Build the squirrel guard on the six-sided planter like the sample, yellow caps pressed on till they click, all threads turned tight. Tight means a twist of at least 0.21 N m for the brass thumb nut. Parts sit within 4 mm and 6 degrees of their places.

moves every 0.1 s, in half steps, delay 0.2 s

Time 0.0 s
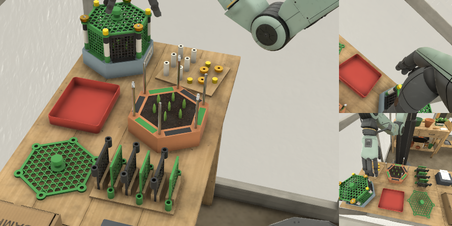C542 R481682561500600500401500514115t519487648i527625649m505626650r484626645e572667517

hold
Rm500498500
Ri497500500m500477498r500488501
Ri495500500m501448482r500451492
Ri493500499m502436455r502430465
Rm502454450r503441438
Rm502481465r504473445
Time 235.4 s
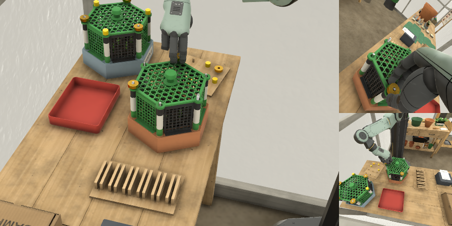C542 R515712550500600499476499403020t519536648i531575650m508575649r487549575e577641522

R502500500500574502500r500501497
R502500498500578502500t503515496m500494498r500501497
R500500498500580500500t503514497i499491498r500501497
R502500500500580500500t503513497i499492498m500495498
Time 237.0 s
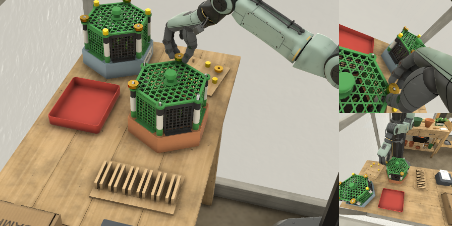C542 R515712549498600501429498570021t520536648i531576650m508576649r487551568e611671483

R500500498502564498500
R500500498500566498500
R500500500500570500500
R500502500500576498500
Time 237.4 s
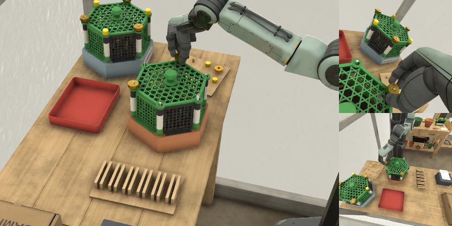C542 R515712549499600502469498595021t520536648i531576650m508575649r487551568e605669483

R500500498500578498500
R500500498500580498500
R500502500498582498500t500508498m500497499
R500500500498582498500
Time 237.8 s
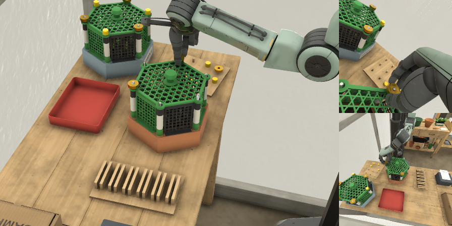C542 R515712549500600502525498597021t520536648i531576650m508575649r487551568e591664485

R500500500500570498500
R500500500500550500500
R502500498500530500500
hold
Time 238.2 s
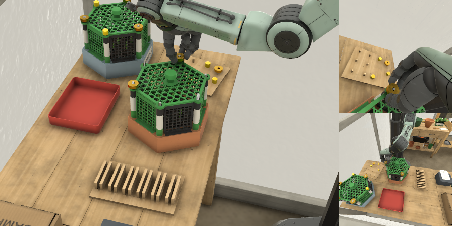C542 R514712549501600502575498566021t520535648i531576650m508575649r487551568e573652493

hold
R500500498500500500500
hold
hold
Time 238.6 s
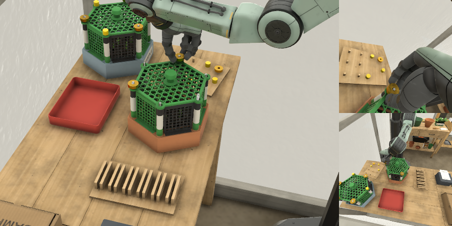C542 R515712549502600502584498555021t520535648i531576650m508575649r487551568e569649495

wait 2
Rt500505499i500496499m500499500
R500500498498494500500t500501500i500499500m500499500
R500500498498486500500t500499500i500501500m500501500
R500500498500474500500
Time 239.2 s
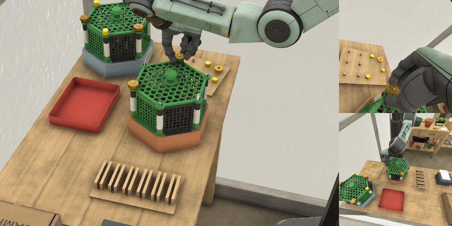C542 R514712549502600502584498555021t520535648i531576650m508575649r487551568e569649495

R500500498500450502500t500499500i499501500m500501500
R500498500500430502500t500498500m500502500
R500498500500420500500t500495500i500504500m500505500
R500500498500418500500t500495500i500506499m500507500r500498505
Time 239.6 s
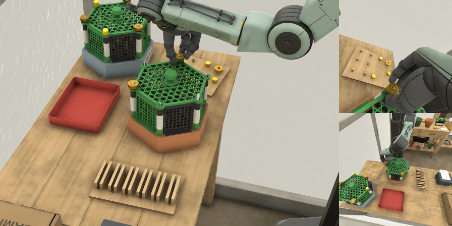C542 R515712549501600501565499576024t520534649i531578651m508577649r487551568e575654491

R502500500502418502500t500497500i500505499r500497508
R502500500502420502500m500502500r500497508
R502500500500426502500r500499506
R500498500500430502500r500500504
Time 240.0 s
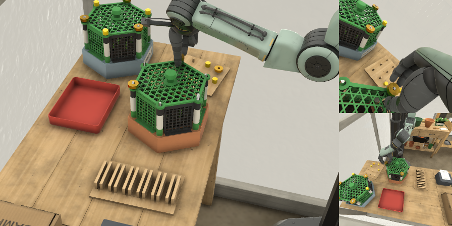C542 R515712549501600501507498600035t520529649i530583650m508584650r487549574e593665485

R500498502500432502500i500499500
R500500502500436502500r500500502
R500500502500438502500
R502500502500440502500
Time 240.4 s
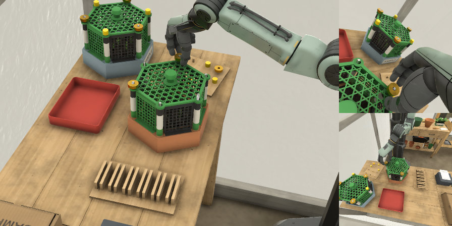C542 R515712549500600501455499589035t520529649i530583650m508583649r487548579e606669483

R502500502500442502500
R500500500498442502500
R500500502498442500500
R500500502500442500500
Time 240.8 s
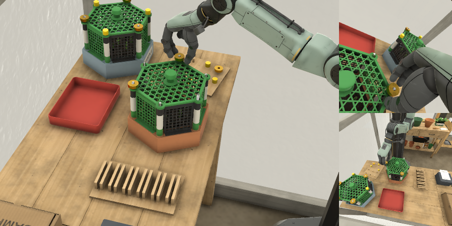C542 R515712549499600502420498560035t520529649i530583650m508583649r487548580e611670484

R500500502500440500500
R500500502498438500500
R500500502498434500500
R500500502500430500500
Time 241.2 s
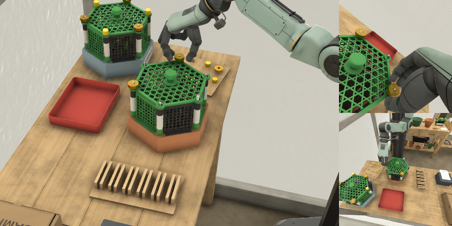C542 R515712549499600501402499518035t520529649i530583650m508583649r487548580e609669489

R500500502500428500500
R500500502498424498500
R500498500498422498500
R500498502500420498500
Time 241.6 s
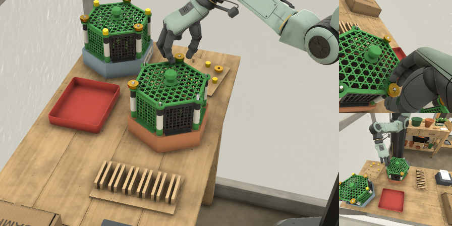C542 R515712549498600500407498464035t520529649i530583650m508583649r487548580e602664500

R500500502500420498500
R498498500500424498500
R500498498500430498500
R500498498500436498500
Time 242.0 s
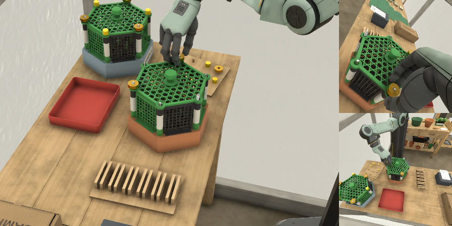C542 R515712550498600499444498417035t520529649i530583650m508583649r487548580e589653514

R500498500500442498500
R500498500500446498500
R498500500500456500500
R498498500500468500500
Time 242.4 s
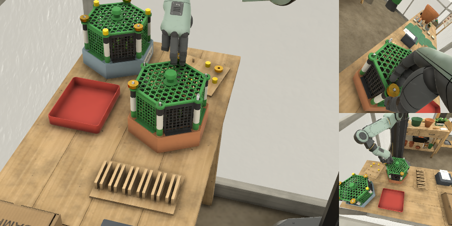C542 R515712549500600498489498401035t520529649i530583650m508583649r487548580e575638523

R500498498502482500500
R502498500
hold
hold
